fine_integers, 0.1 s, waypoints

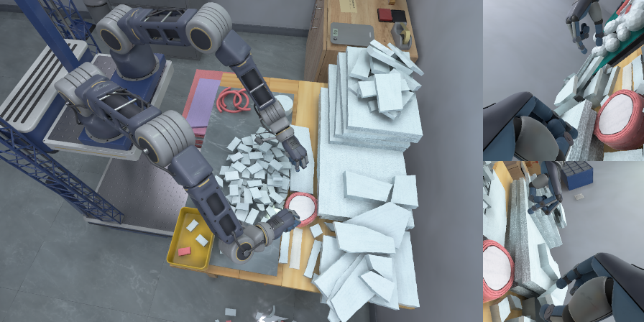R 838 -352 156, 57 15 -81, 48 73 48, 16, tips 13 19 105, 13 59 106, 5 37 63, -9 33 55. L 846 -153 135, 34 -29 -89, -57 69 -45, 0, tips 18 -37 68, 15 -38 104, 5 -37 62, -8 -34 55. Camera 742 -608 972, -10 48 -87, 99 16 -2
83831,-35237,15596,8705,24334,4780,1603,1282,1907,10498,1294,5880,10575,523,3662,6264,-850,3348,5545,84569,-15269,13462,-9900,26766,-5954,0,1800,-3676,6763,1511,-3785,10377,494,-3696,6219,-848,-3353,5538

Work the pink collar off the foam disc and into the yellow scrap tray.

84419,-33969,12815,6519,25034,4017,1558,1297,1908,10502,1286,5880,10576,577,3636,6266,-849,3350,5536,85194,-17342,11942,-8898,26522,-5136,0,1797,-3752,6894,1479,-3983,10448,496,-3695,6208,-844,-3322,5624
